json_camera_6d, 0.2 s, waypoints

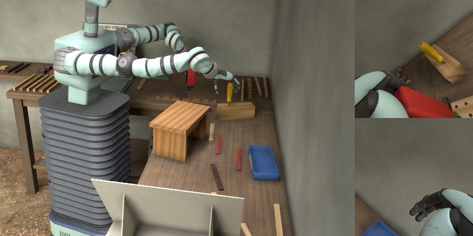R 193 -109 1601, 13 71 69, 99 -13 -5, 53, tips 13 7 105, 18 72 106, 4 72 105. L 71 -236 2114, -4 87 49, -95 11 -28, 37, tips 12 -14 104, 18 -64 106, 3 -64 105. Base. Camera 893, 2 -91 -41
{"right": {"position": [0.193, -0.109, 1.601], "rotation": [-0.052, -0.689, 0.723, 0.990, -0.131, -0.054], "gripper": 0.053, "thumb": [0.013, 0.007, 0.105], "index": [0.018, 0.072, 0.106], "middle": [0.004, 0.072, 0.105]}, "left": {"position": [0.071, -0.236, 2.114], "rotation": [0.298, 0.482, -0.824, -0.953, 0.110, -0.281], "gripper": 0.037, "thumb": [0.012, -0.014, 0.104], "index": [0.018, -0.064, 0.106], "middle": [0.003, -0.064, 0.105]}, "base": [0.000, 0.000, 0.000]}

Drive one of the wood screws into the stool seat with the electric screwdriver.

{"right": {"position": [0.193, -0.109, 1.601], "rotation": [-0.052, -0.689, 0.723, 0.990, -0.131, -0.054], "gripper": 0.053, "thumb": [0.012, 0.006, 0.105], "index": [0.018, 0.072, 0.106], "middle": [0.004, 0.073, 0.105]}, "left": {"position": [0.071, -0.233, 2.116], "rotation": [0.298, 0.482, -0.824, -0.953, 0.110, -0.281], "gripper": 0.023, "thumb": [0.013, -0.026, 0.102], "index": [0.017, -0.055, 0.104], "middle": [0.003, -0.060, 0.104]}, "base": [0.000, 0.000, 0.000]}
